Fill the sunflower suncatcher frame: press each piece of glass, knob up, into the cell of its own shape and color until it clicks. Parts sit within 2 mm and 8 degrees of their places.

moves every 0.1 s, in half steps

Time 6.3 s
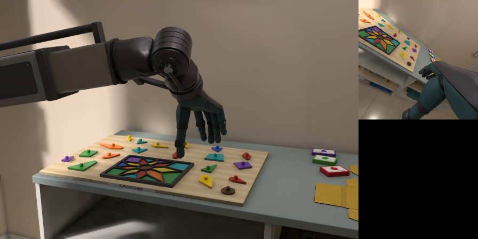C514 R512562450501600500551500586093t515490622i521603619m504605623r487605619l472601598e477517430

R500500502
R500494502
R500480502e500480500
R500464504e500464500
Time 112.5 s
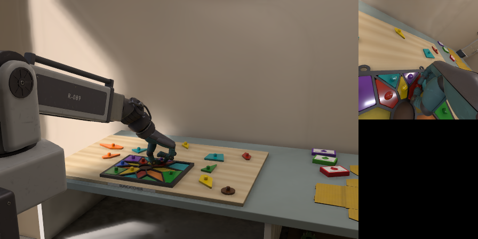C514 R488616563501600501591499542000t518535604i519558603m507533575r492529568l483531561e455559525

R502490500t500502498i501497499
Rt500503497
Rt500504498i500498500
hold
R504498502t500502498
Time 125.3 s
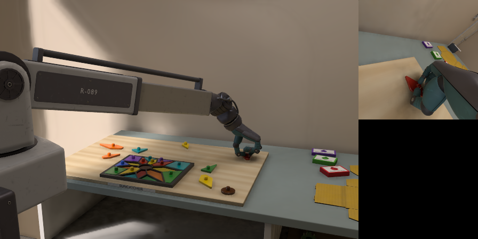C514 R564617586500600500599499515000t518534604i519560604m506536587r492531578l482532570e521563559

Ri500498499m500498496
Rt500503499i500497499m500498496r500499496l502499496
Rm500498496r500499496l502499496
R500500500i500497499m500498496r500499496
R500496500t500502499m500499496r500499496l501500497
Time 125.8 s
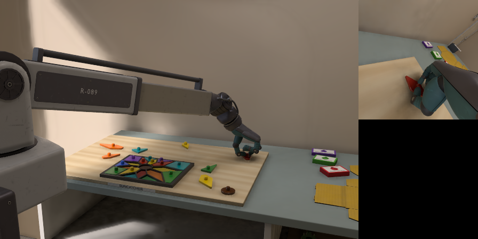C514 R563617586500600500599500515000t518535603i519559603m507533580r492530573l483531564e521563559

R502492500m500500497r500499496
R502486500m500500497l500500498
R500484500
R500488500
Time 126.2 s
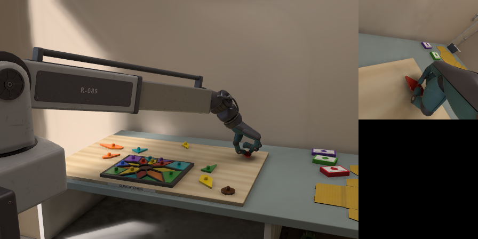C514 R564615586500600500599500515000t518536604i519559604m507533577r492529570l483531562e521561559

R500492500m500500499r500501498
hold
hold
hold
R498490498500498498500
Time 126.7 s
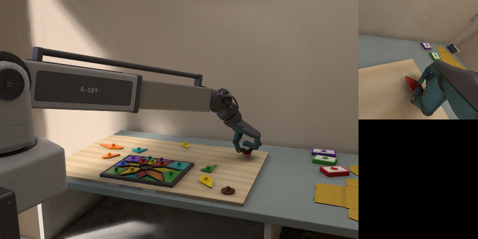C514 R563614586500600500599500515000t518536604i519559604m507533576r492530569l483531561e521560559

R494478497500492498500
R481474492500480500500
R468474486500470502500
R453478477500456502500
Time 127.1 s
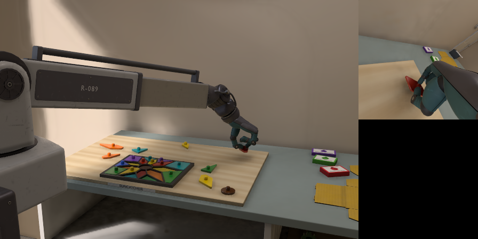C514 R559609584501600500596499528000t518536604i519559604m507533576r492530569l483531561e518555553

R442480472502442500500
R434484471502434500500
R430490470500432500500
R430494468500432502500
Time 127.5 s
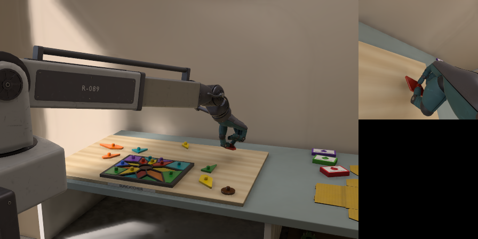C514 R546605578502600500574499568000t518536604i519559604m507533576r492530569l483531561e511552538

R428496468500430502500
R428496468500430502500
R430496468500430502500
R430498468500430502500
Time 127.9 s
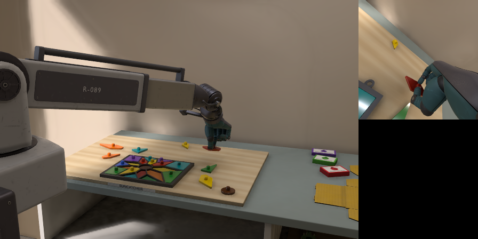C514 R530604571502600500531499595000t518536604i519559604m507533576r492530569l483531561e507551525

R428498468500430504500
R428500468500430504500
R430500468500428502500
R428502470500428502500
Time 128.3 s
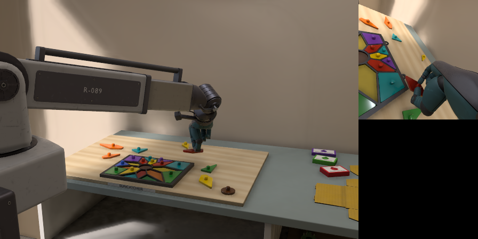C514 R517604565502600501486499599000t518536604i519559604m507533576r492530569l483531561e506550519

R428502470498430502500
R428504468498430502500
R428504468498430504500
R430506468498430504500
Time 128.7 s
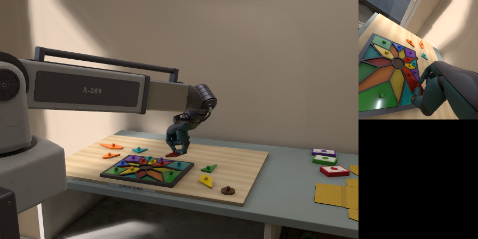C514 R499605557501600502434499575000t518536604i519559604m507533576r492530569l483531561e503551520

R430506468498430502500
R428506468498430500500
R430506470496430500500
R436506471496434502500
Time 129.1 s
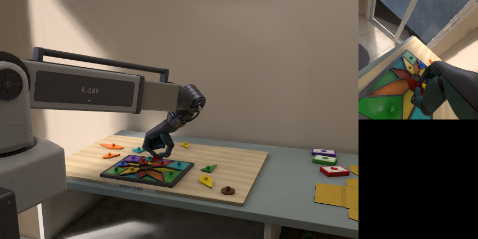C514 R486606551501600502408500539000t518536604i519559604m507533576r492530569l483531561e495551525

R443506474498442502500
R455506479498456502500
R468506486498468500500
R481512492498480500500
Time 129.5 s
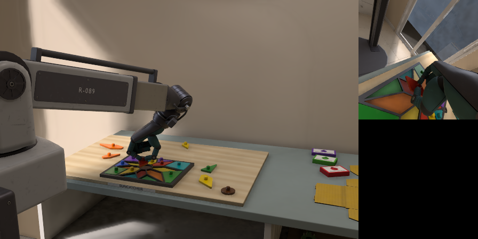C514 R474607546501600502400501499000t518536604i519559604m507533576r492530569l483531561e487552529

R492518497498490502500
R498518500
R500514500
R502510500
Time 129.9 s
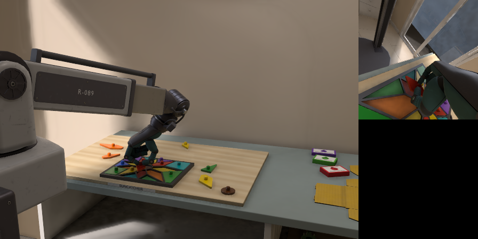C514 R472611545500600501400500494000t518536604i519559604m507533576r492530569l483531561e486556530

R502508500
hold
hold
hold
R502506502498500498500
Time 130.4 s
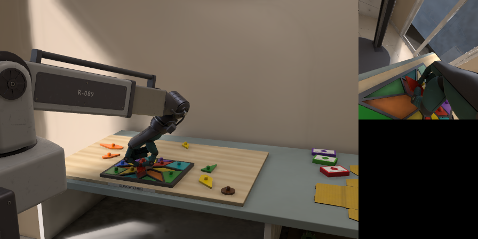C514 R472612545500600501400500494000t518536604i519559604m507533576r492530569l483531561e486556530

R504512502
R502514502
R502514500
R502512500
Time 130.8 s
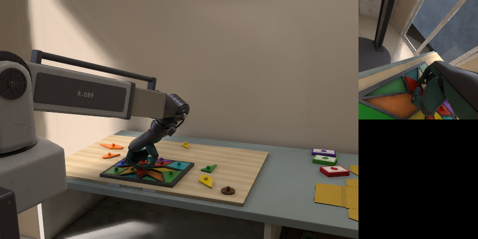C514 R473615545501600500400501494000t518536604i519559604m507533576r492530569l483531561e486559530

R502512500
R502514502
R500516502
R502520500
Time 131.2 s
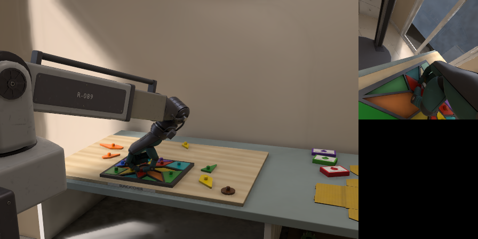C514 R473617545501600500400501494000t518536603i519559603m507533576r492530569l483531561e486561531

R502524500
R502522500
R500522500
hold
R500522500500500500500
R500520500
R500510500
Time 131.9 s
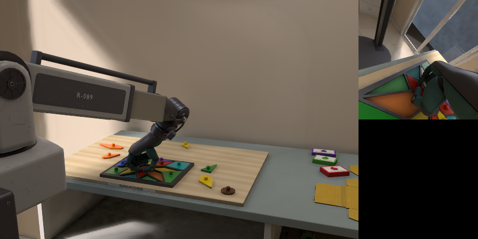C514 R473617545501600500400501495000t517536602i519559601m507533576r492530569l483531561e486561531

R500500500
R500492500
R502486500
R502488500
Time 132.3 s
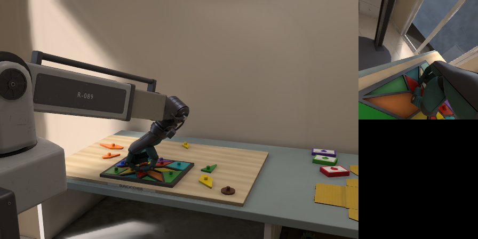C514 R473616545501600500400501495000t518536604i519559604m507533576r492530569l483531561e486559530

Rt500503499i501496499r499500498
Rt500502499
Ri500498499m500500501r499500500l501501502
R500500500t500501499i500498499l501500501
R500488500i500499500
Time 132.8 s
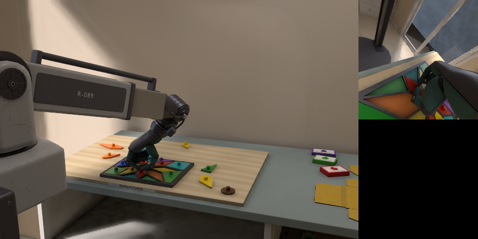C514 R473615545501600500400501495000t518537604i519557603m507533576r492530569l483531561e486559530

R502476504500502500500t500499500i500501500m500500499r500500499l500500499
R508472517500508500500t500497500i500505501m500501503r500500502l500500502
R518474534500518500500t500493501i499508501m500501505r500501503
R529476559500532500500t500491502i498509502m500500506r500502505
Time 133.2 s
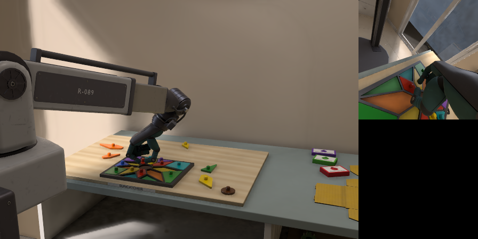C514 R474609549501600500400501501000t518534603i519561604m507533579r492530571l482531563e488554532

R539478580500546500500m500501503r500501503l500501502
R547484595500554500500t500498500m500501503r500501503l500501502
R552490605502560500500t500500499m499501503r500500504l500502507
R553496609502562500500m499501503
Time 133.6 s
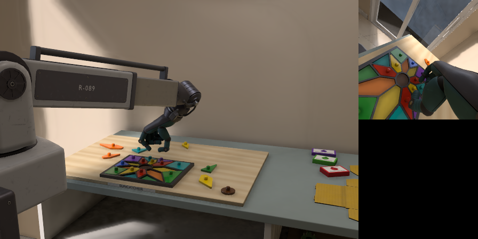C514 R484605568501600499408501538008t518528604i518567605m507534584r492531575l482532566e496551541

R553498611502562500500m500501503
R553500611502562500500m500501502
R553502609504564498500m500502502
R553506609504564498500l500500501
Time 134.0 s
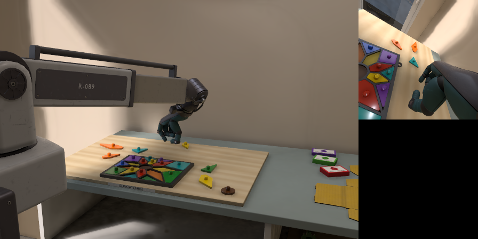C514 R495605592500600499434501576008t518528604i518567606m506535586r492531578l482532570e502552553

R553508609502562498500
R550510601502556498500
R544508590504552498500
R532510571504542498500
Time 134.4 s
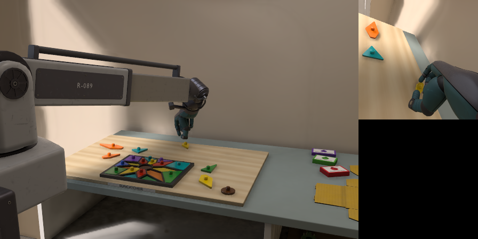C514 R505607613500600499471501596009t518528604i518567606m506537587r492531578l482532570e503553567

R522512552502528500500
R516516530502518500500
R510518513502510498500
R502518504
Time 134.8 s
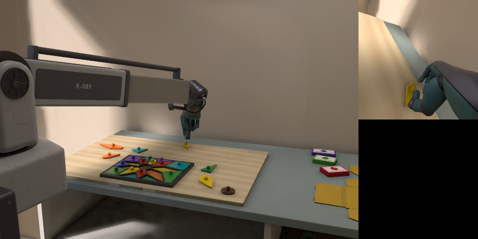C514 R509610621500600500486500599009t518528604i518567606m506537587r492531578l482532570e503556572

R500514502
R500512500
R500508500
hold
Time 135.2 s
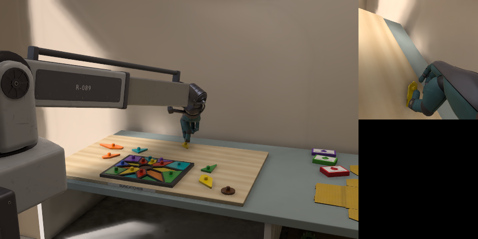C514 R509612621501600500486500599009t518528604i518567606m506537587r492531578l482532570e503559572

hold
R502500498
hold
hold
hold
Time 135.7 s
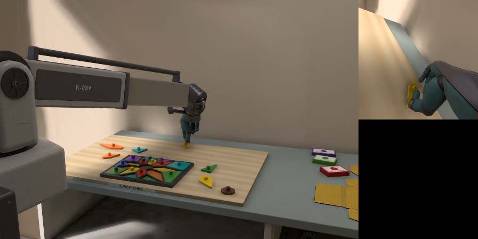C514 R509612621501600501486500599009t518528604i518567606m506537587r492531578l482532570e503559572

R502510502t500504500i501496499
R502520502t500505500i501495499
R500524502i501495499
R500520500i501495499
